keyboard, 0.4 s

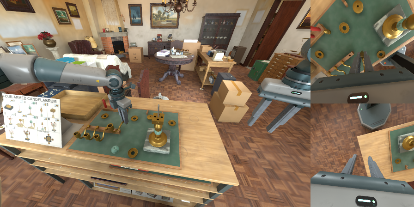R 391 297 259, 0 100 0, -85 0 52, 46. L -176 443 422, 1 100 2, 77 1 -63, 13. Base. Camera 1444, 0 60 80, 100 0 0

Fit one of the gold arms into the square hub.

L> d58 r45 s14 e19 x13
